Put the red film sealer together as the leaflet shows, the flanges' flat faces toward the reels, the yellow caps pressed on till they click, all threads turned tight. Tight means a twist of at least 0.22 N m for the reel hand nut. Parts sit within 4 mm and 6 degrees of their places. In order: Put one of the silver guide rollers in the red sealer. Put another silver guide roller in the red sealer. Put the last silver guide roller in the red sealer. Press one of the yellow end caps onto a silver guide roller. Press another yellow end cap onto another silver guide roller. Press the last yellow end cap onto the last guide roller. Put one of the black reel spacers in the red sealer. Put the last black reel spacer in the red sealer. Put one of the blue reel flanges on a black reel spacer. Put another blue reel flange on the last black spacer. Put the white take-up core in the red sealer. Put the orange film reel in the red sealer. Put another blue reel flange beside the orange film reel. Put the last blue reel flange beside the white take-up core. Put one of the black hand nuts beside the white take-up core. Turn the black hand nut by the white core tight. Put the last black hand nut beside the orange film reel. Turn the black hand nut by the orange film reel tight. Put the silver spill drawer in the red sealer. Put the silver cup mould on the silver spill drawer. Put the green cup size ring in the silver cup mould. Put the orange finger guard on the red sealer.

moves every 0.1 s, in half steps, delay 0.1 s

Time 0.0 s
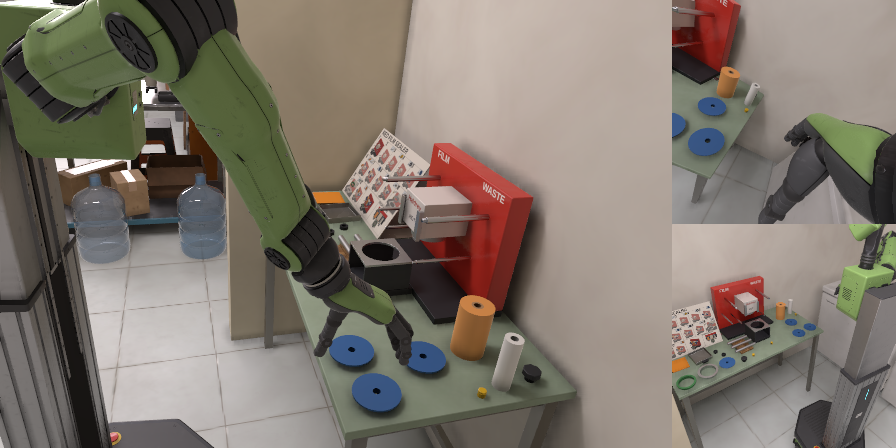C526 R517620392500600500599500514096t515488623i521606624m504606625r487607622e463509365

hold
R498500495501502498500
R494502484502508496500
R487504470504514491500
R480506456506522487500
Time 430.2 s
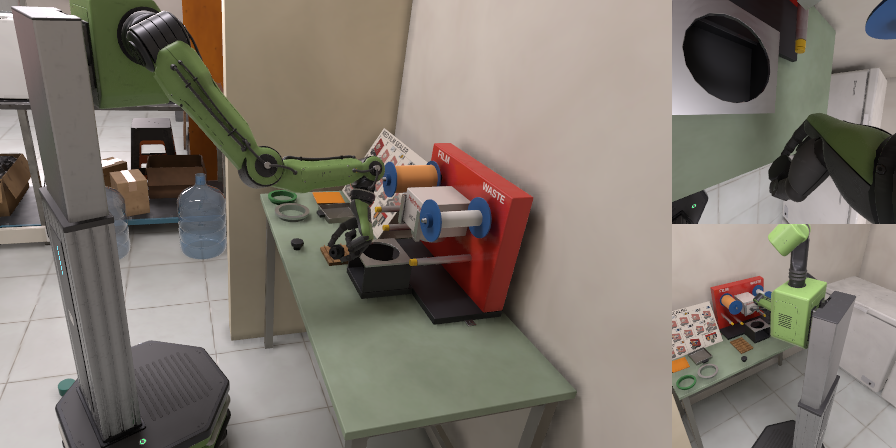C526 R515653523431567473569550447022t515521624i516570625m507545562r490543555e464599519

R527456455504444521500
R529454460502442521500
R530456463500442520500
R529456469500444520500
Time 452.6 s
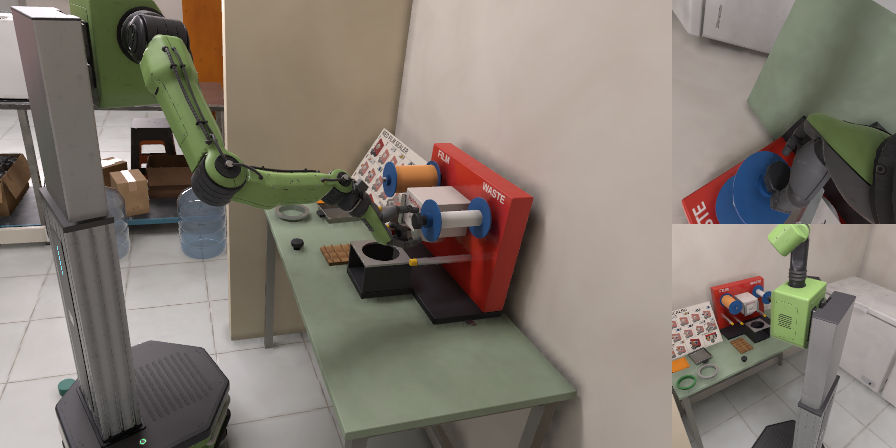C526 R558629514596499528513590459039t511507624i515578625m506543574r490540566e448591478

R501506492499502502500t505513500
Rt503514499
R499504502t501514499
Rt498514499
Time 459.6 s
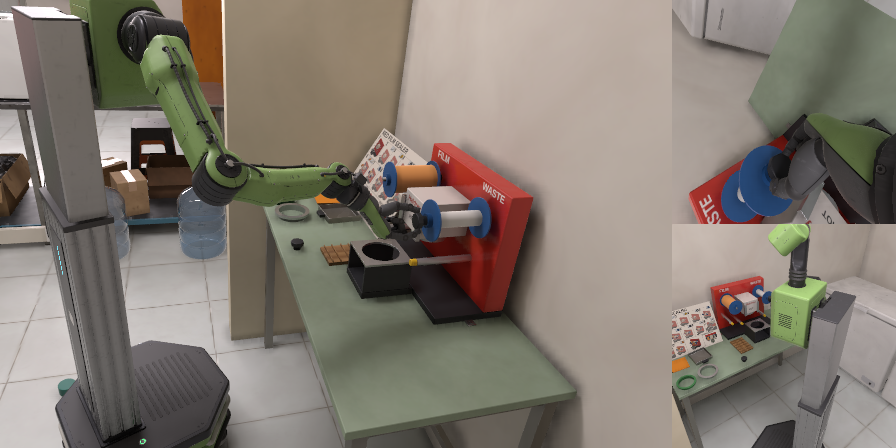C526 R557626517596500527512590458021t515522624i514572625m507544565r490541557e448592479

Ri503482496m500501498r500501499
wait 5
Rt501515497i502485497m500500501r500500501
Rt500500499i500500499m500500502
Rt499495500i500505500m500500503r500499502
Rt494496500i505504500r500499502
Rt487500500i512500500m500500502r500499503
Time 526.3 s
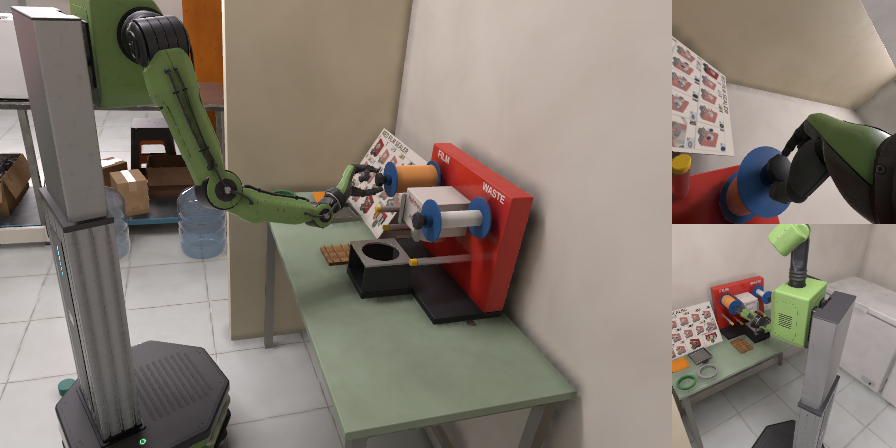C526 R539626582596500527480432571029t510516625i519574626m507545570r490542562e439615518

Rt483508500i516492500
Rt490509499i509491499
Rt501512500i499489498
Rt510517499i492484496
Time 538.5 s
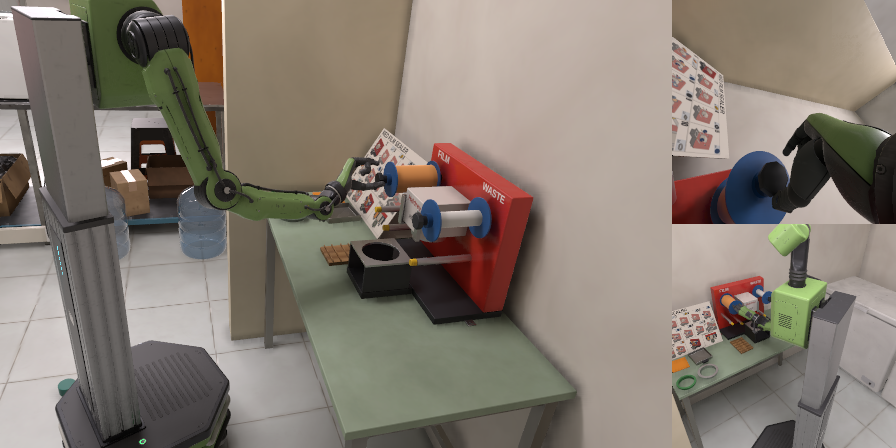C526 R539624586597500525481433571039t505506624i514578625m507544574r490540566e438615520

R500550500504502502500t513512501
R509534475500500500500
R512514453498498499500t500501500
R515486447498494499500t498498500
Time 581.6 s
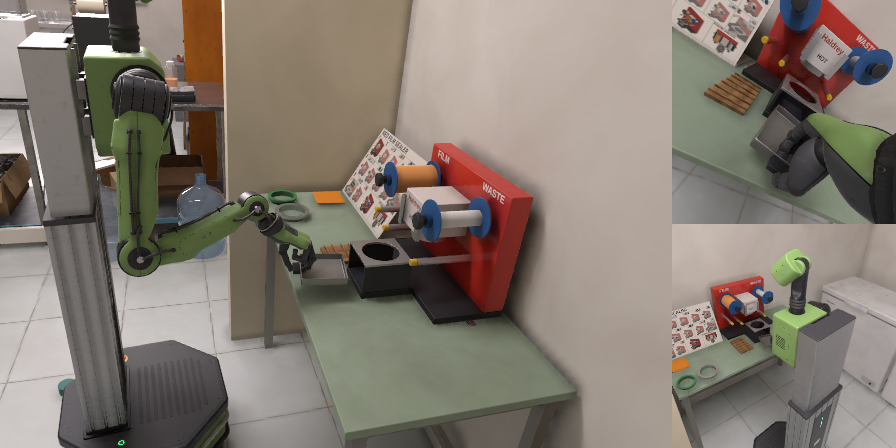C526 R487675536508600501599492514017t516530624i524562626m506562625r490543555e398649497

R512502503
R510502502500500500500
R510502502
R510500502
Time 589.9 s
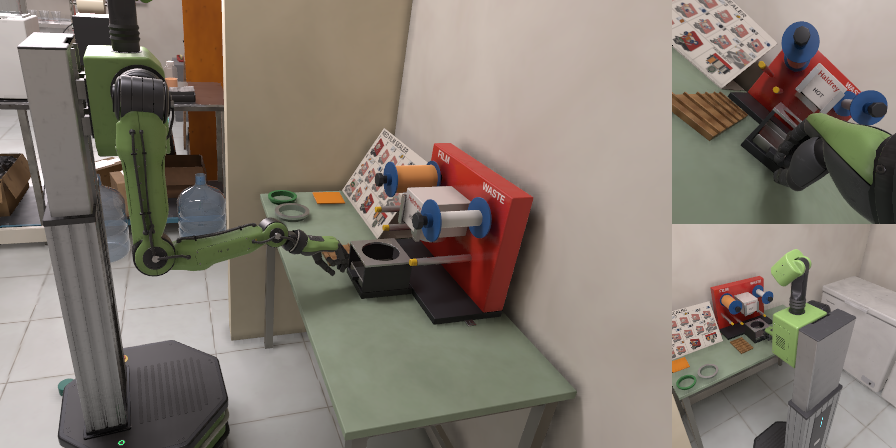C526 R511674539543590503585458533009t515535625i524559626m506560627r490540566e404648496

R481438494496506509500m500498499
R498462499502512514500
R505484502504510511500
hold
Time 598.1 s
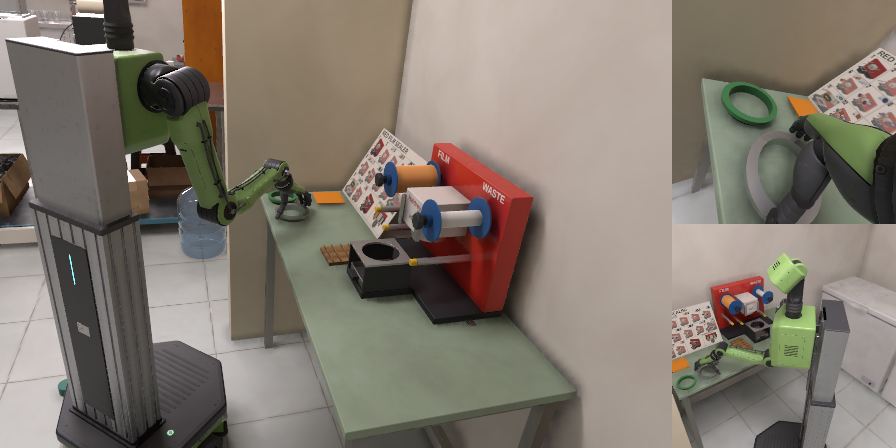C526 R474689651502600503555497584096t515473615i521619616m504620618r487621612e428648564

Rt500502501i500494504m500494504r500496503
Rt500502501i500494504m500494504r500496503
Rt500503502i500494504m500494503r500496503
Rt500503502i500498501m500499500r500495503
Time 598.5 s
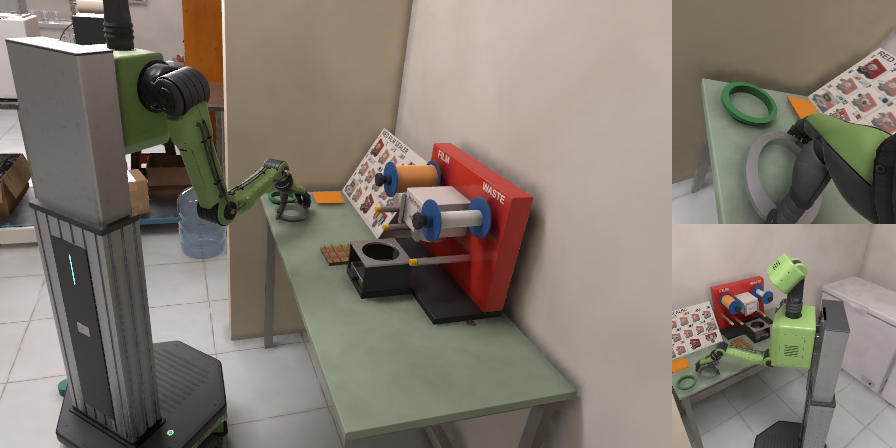C526 R474689651502600503555497584096t515475616i521614620m504613622r488616616e428648564

Rt500506502i500495502m500498500r500492505
Rt500512504i500491503m500496501
Rt500516505i500487504m500493501
Rm500492502r500496501
Rt499516505i500485505m500490503
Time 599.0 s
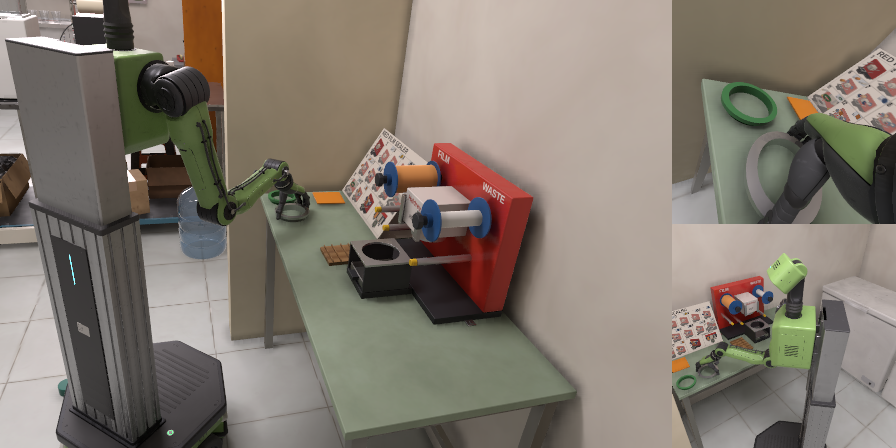C526 R474689651502600503555497584096t516479618i521613620m504613622r487610620e428649564

hold
Rt498516505
hold
R500496500
R498488499
R500472500
R500456500
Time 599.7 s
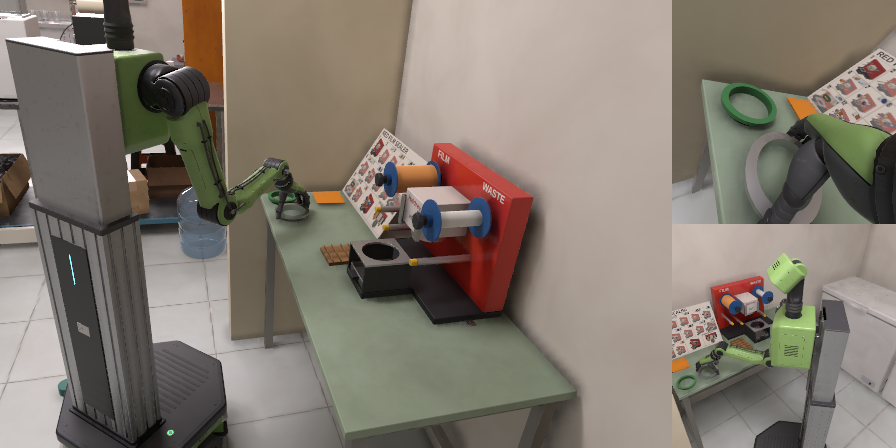C526 R474687651502600502555497584096t516479618i521612621m504612623r487609620e428648564

R503438503
R506422505500502500500
R511408509t498516504r501497501
R514400513498502499500
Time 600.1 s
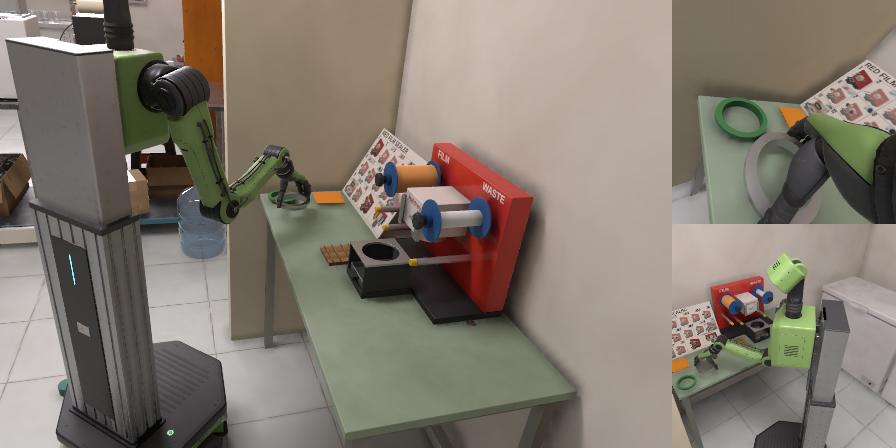C526 R475675652502600503555497583096t516479618i521612621m504613623r487609620e430648566

R516408518497502501500
R519428526
R515452524t497514504i499485505r501496501
R508480512500500500500
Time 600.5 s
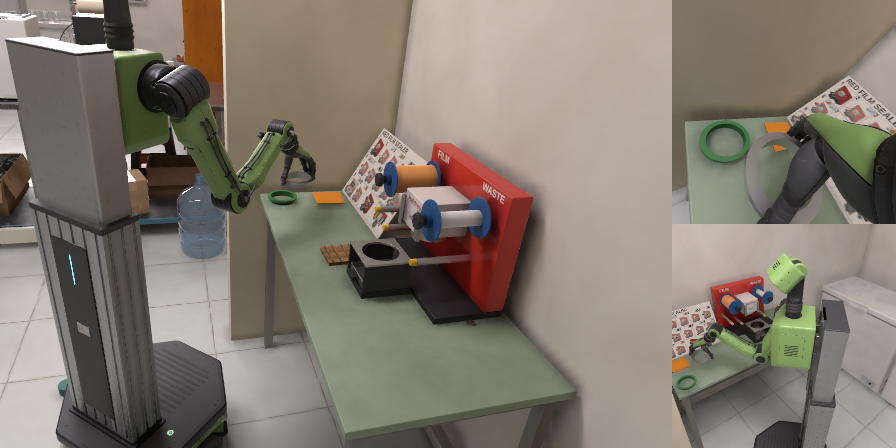C526 R479655657502600502557498582096t516480619i521613621m504613623r488610620e437642578

hold
hold
hold
B500500495
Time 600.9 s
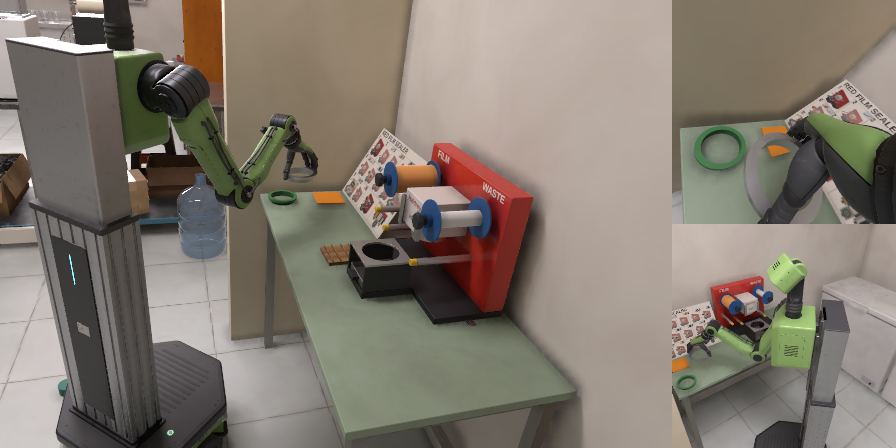C526 R479654657502600501557498582096t516479619i521612621m504613623r488610620e438642579

B500500485
B500500472
R501498498 B500500460
R501498498 B500500451
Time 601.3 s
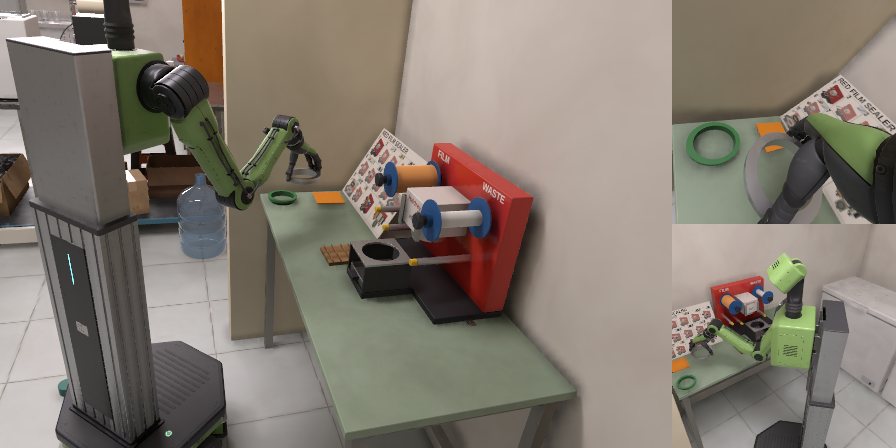C526 R485654651502600501562498579096t516479619i521612621m504613623r488610620e439642573

R501498498 B500500443
B500500435
Rt497513504m501490502r501495501 B500500429
B500500425
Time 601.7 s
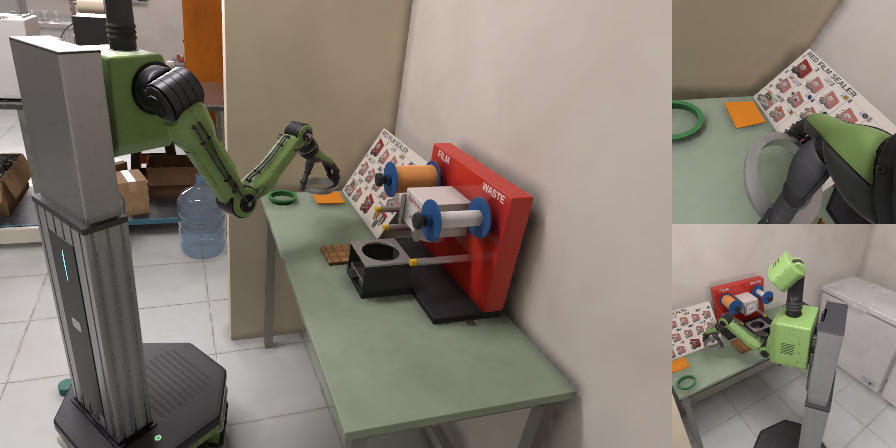C526 R501654628502600501575498566096t516479619i521612621m504613623r488609620e442642559

R499498497 B500500423
Rm500491501r500497501 B500500422
B500500422
R500498500500500500500 B500500424
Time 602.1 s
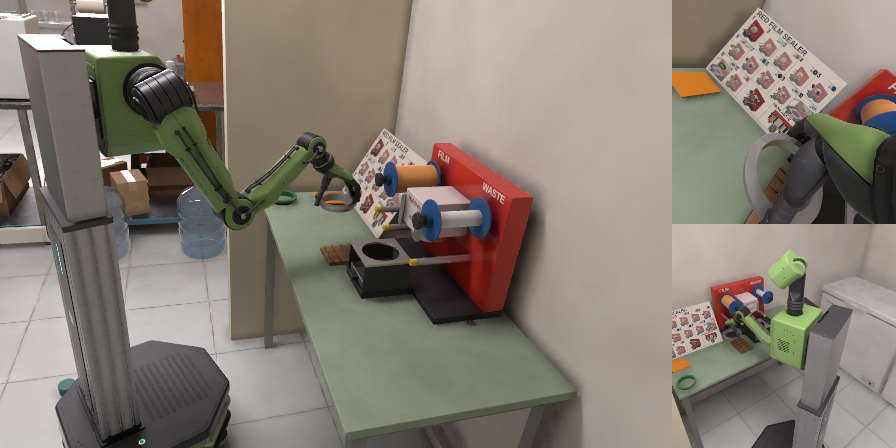C526 R515654594503600500588498547096t515478618i521612621m504612623r488609620e442642541

B500500429
B500500435
B500500442
B500500451
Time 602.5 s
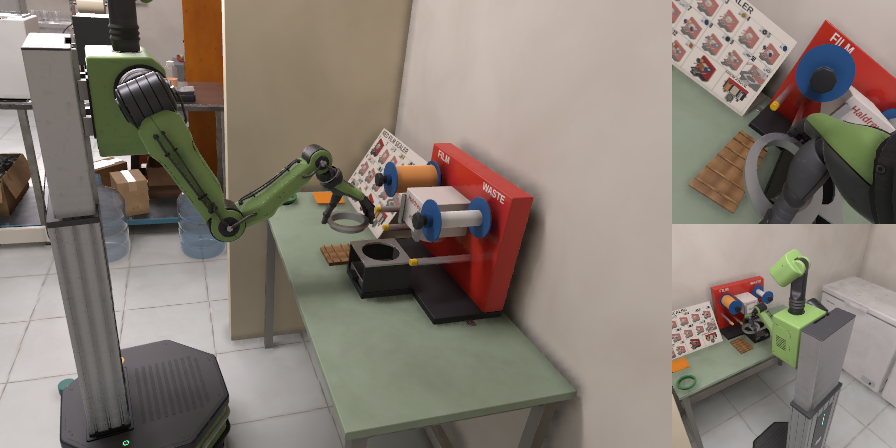C526 R520654566502600500595498530096t515478618i521612621m504612623r488609620e439642530

R500500500 B500500461
B500500471
R499500502t499513504r501496501 B500500483
R501498503 B500500494
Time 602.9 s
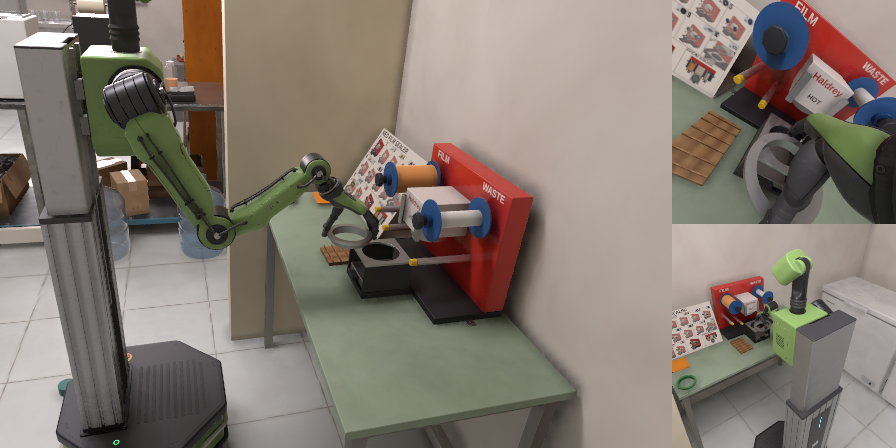C526 R521654546502600500599498517096t515478618i521612621m504612623r488609620e435642520

R501498503
hold
hold
R504498500
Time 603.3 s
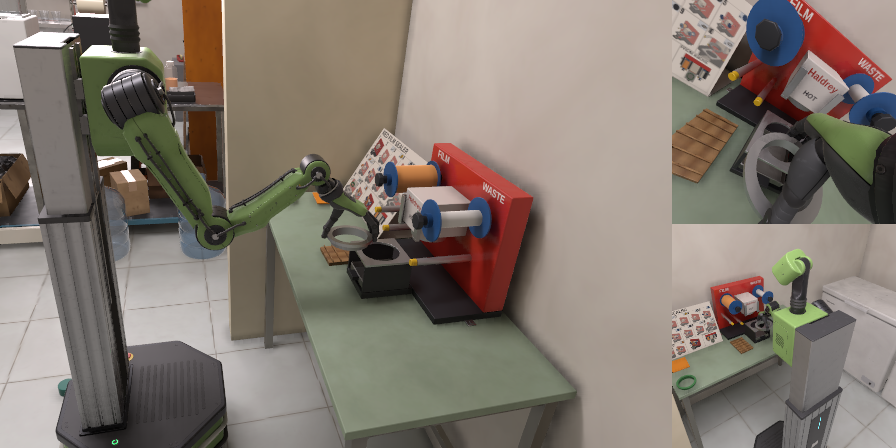C526 R521654545502600500599498516096t515478618i521612621m504612623r488609620e436642520

R525492503
R550486505
R571492508
R580502512
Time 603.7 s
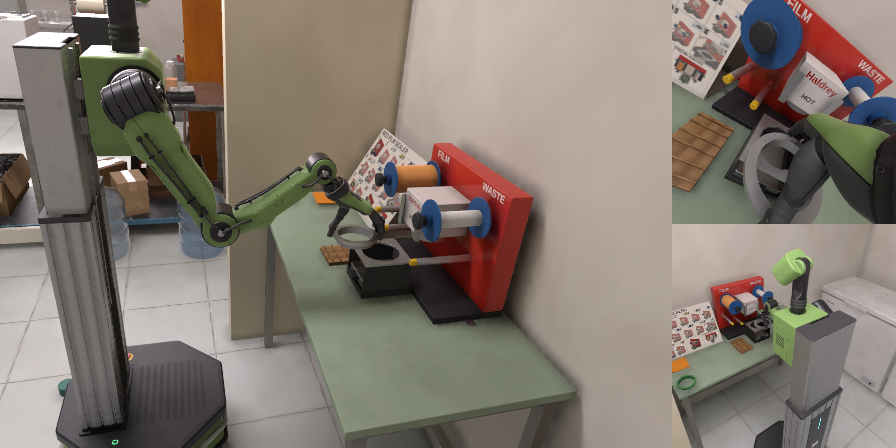C526 R529652546502600499599498516096t516478618i521612621m504612623r488609620e444637522

R570514516501500498500
R552520517503500497500
R530518511
R515510505
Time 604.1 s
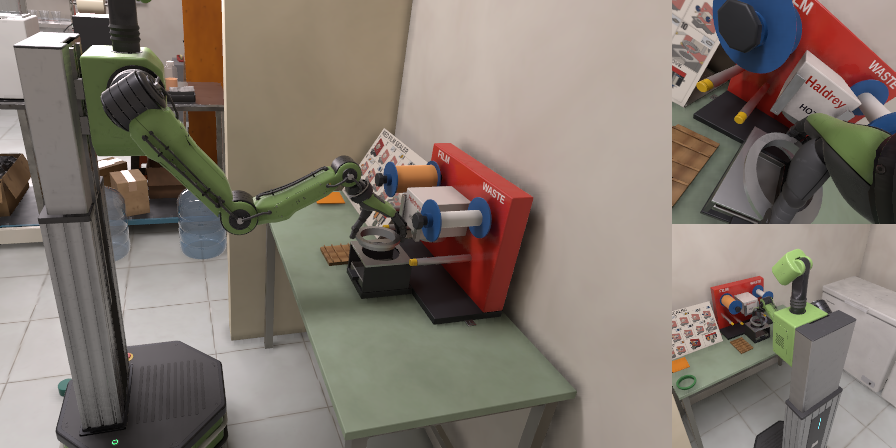C526 R542655549503600500599497516096t516478618i521612621m504612623r488609620e451631525

R507504503
R502500501
hold
Ri498487504r501495502
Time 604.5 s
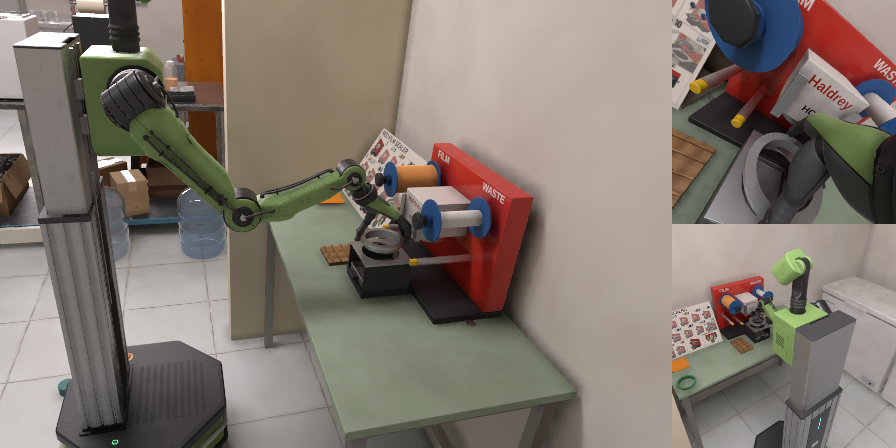C526 R544656550503600500599497516096t516478618i521612621m504612623r488609620e451630525

hold
hold
Rr501494502
hold
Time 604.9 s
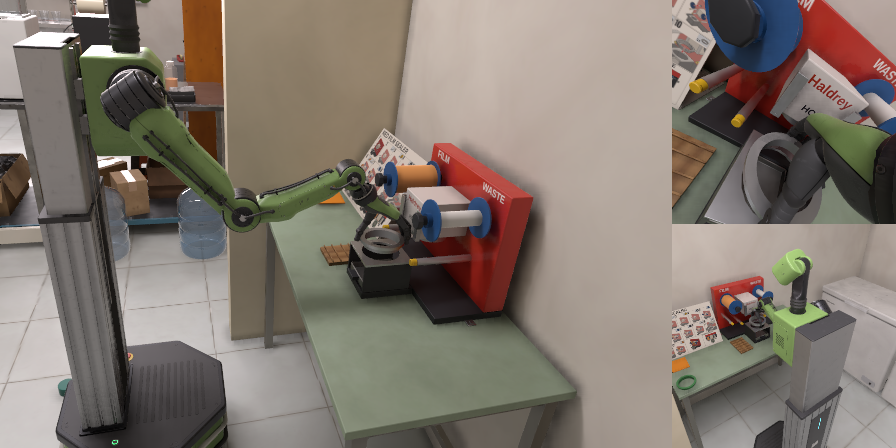C526 R544656550503600500599497516096t516478618i521612621m504612623r488609621e451630525

hold
Rr501493502
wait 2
R500502500501500494500
R500506500503500488500
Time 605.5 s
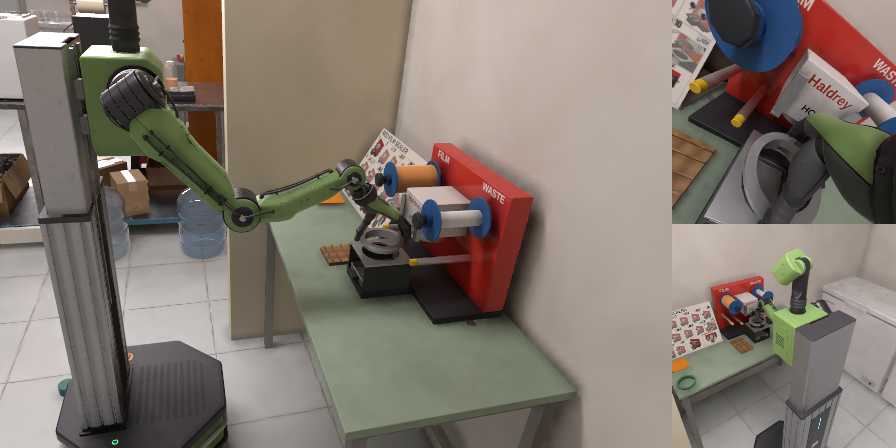C526 R544656550504600501599496516096t516478618i520612621m504612623r488608621e450631525

R500508500503500484500
R500506500503498484500t496513503i500487504m500491502
R500508500501498487500
R498512499501500492500
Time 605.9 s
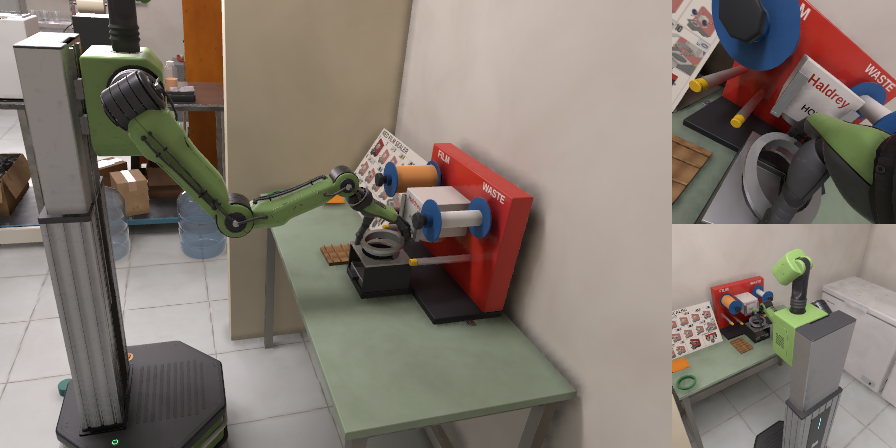C526 R544658550515599503597485517096t516478618i521612621m504612623r488608621e446635523

R497510501
R497510501500500500500
hold
R496502500
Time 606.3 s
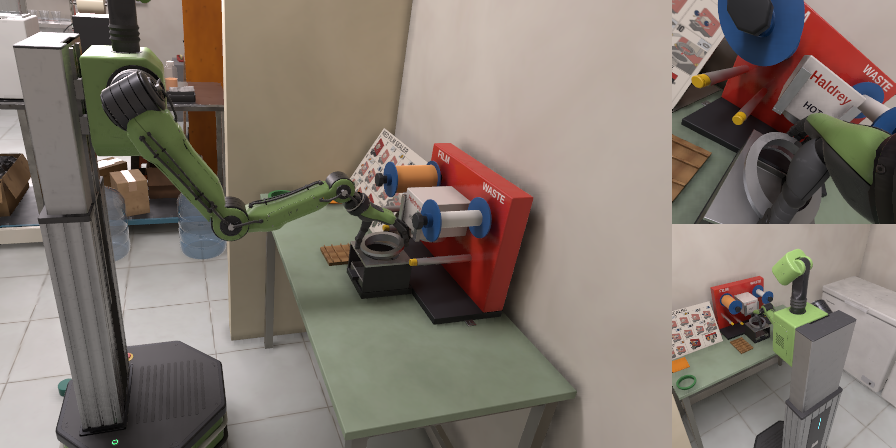C526 R544661550517599503597483517096t516479618i521612621m504612623r488608621e444636523

R494500499499500502500
R494500499498500504500
R498502499499502508500
R502506501499502513500
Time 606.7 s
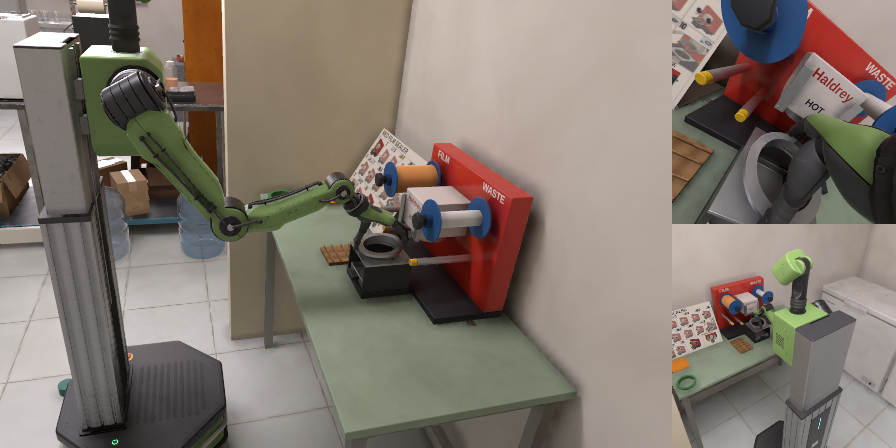C526 R543661550516599503597484517096t516479618i521612621m504612623r488609621e444636523

R502508501499502513500t495512503i499485505r501491502
R502506501497502512500
R503506499498500510500
R503506499499500508500
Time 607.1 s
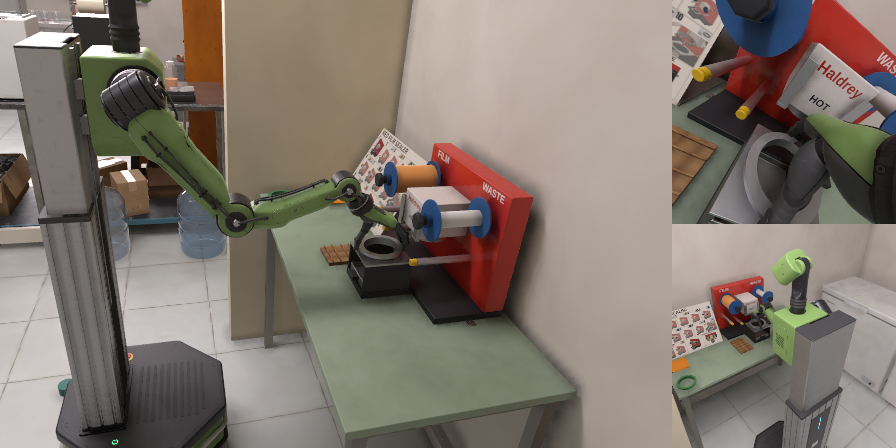C526 R544663550506600501599494516096t516479618i521612621m504612623r488609621e449633524

R503502499
R502500501
R502500501
hold
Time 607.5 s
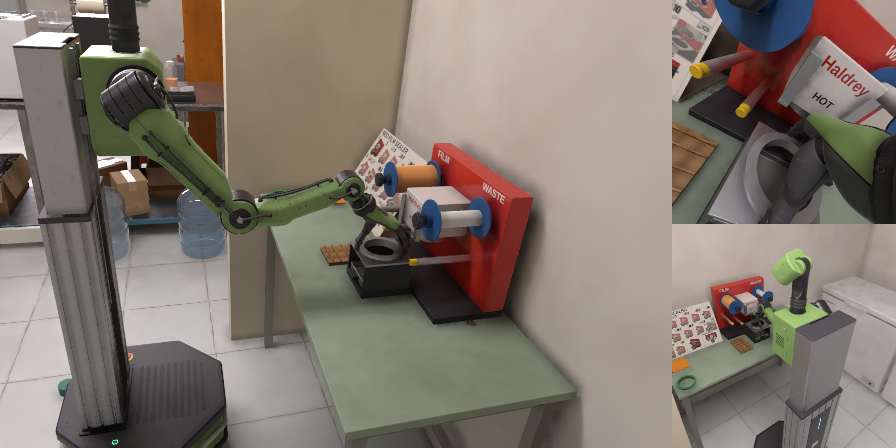C526 R544664550503600501599497516096t516479618i521612621m504612623r488608621e450632525

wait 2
Rt498509503i500489504m501493502r501494502
R500500500t499503501i500496501m500497500r500498501
Rt500499499i500501499m500501499r500501500
Rt500498499i500502499m500502499r500502499
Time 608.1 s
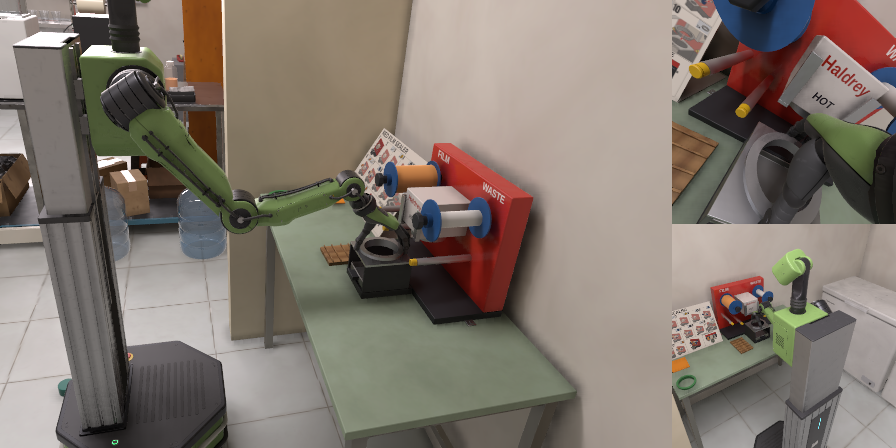C526 R544664550503600501599497516096t516478618i521613621m504613623r488609621e450632525

Rt499497498i500503498m500503498r500503498
Rt503496497i500504497m500504497r500504497
Rt499494496i500509494m500509493r500507494
Rt497497497i500507495m500507494r500507495
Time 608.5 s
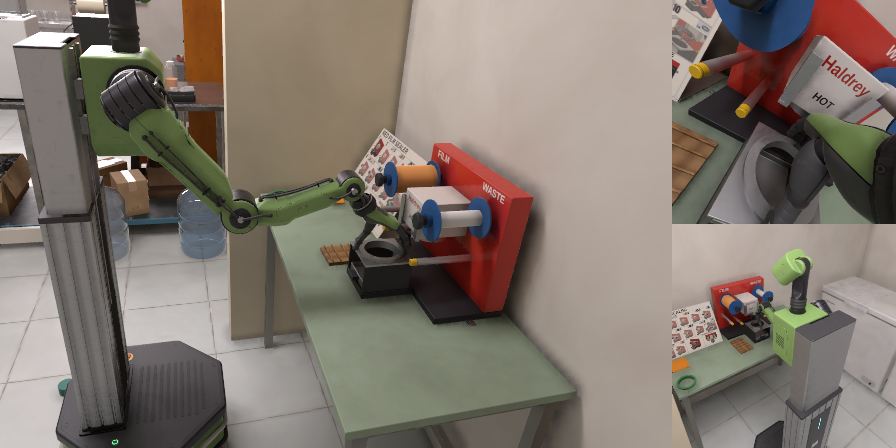C526 R544664550503600501599497516096t517473615i521617618m504617620r487613618e450632525

Rt498499499i500503497r500508494
Rm500501499r500506496
R498498499
R491492496500500500500
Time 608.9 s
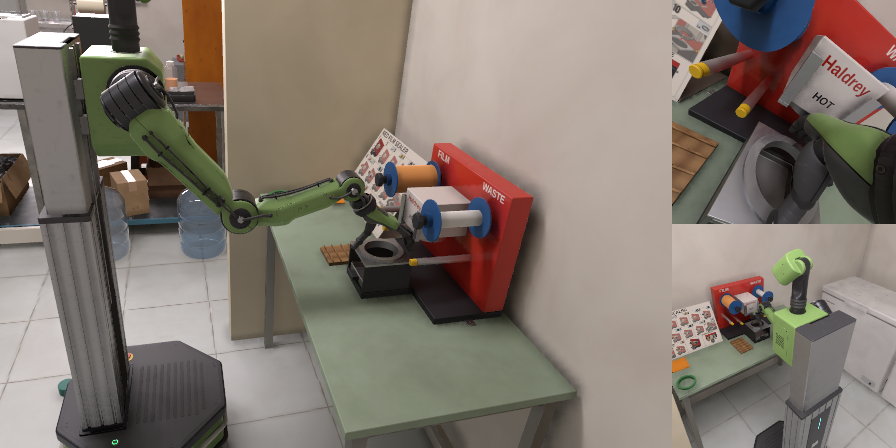C526 R544664550503600501599497516096t515471614i521622614m504623615r487622612e450632525

R482484492
R469472486498500499500
R454462479497500497500t500504502i500497503m500496503r500496503
R432466461493496492500t500505503i500496503m500495504r500495504
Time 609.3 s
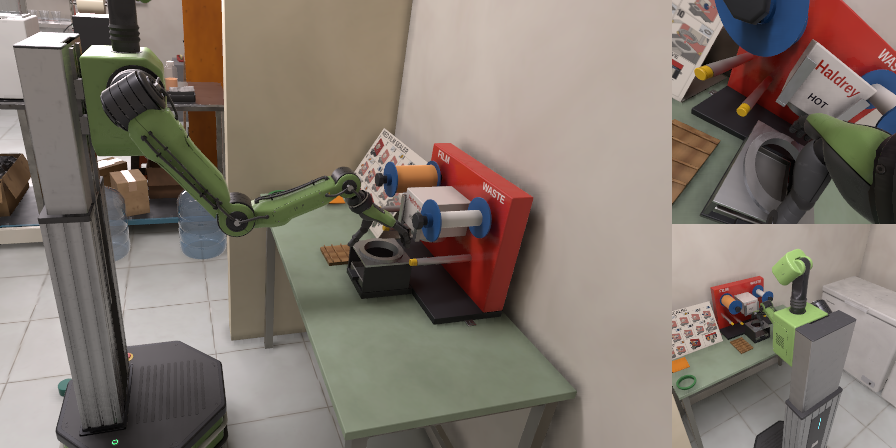C526 R539659548504600500599496516096t515471614i521622614m504623615r487623611e445635522

R413476441485492489500i500495504m500495504r500495504
R402490431483492488500m500497502
R399502432483494490500t500501501
R410510442487498494500t500501501i500499500
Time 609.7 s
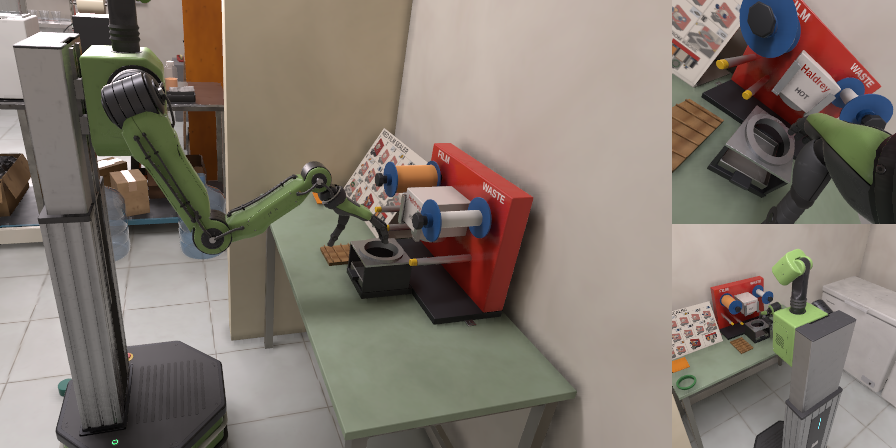C526 R520655535513599490597489521096t515477617i521617618m504617619r487617616e427645510

R431512458492502499500t500502500i500497501m500498500
R462510478t500499499i500499500m500499500
R488506492t500499500i500501500
Rt501500500m500501500
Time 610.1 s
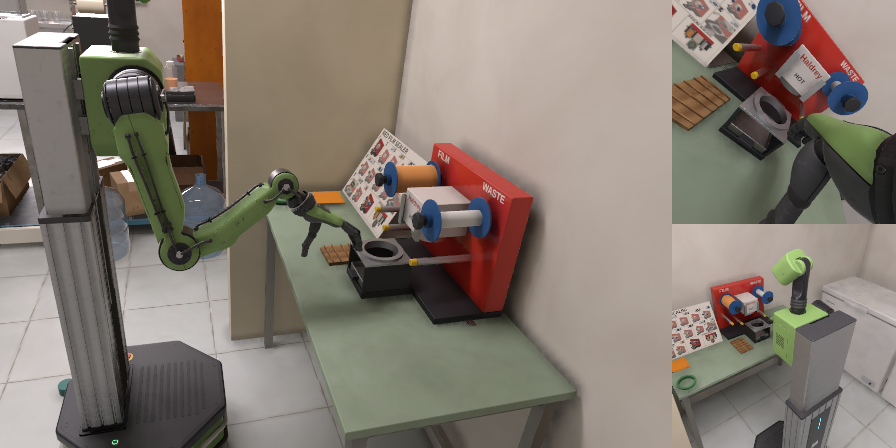C526 R508657527515598486597488521096t515477617i521615619m504616619r487617616e419647503

Rt500501500
hold
B500500504
B500500513
